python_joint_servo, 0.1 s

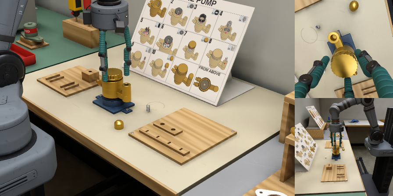R joints -60 62 15 102 -20 74 -134, 472 124 106, 0 1 -100, -94 -35 0, 65. Torso joints 631. Camera -300 -847 633, 61 65 -44, 73 -69 -1
arm.servo_j([-1.046, 1.088, 0.266, 1.779, -0.353, 1.289, -2.330])
arm.gripper.move(0.065)
torso.move(0.631)

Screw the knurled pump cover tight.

arm.servo_j([-1.047, 1.089, 0.267, 1.779, -0.353, 1.289, -2.327])
arm.gripper.move(0.050)
